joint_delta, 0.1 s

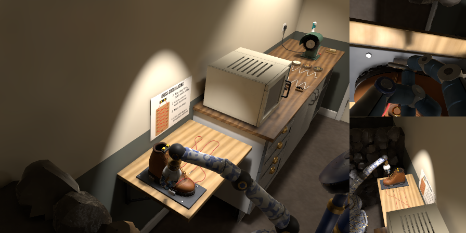R joints -10 43 21 34 -20 98 47, 632 147 904, 14 -4 -99, 89 -44 14, 14, tips 0 28 99, 14 0 147, -3 3 144. Torso joints 256. Base. Camera 121 1125 2038, 38 -75 -54, -87 -48 5

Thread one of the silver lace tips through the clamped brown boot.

R503508524483470521242486t500500500i491498496m509500496 B500500500
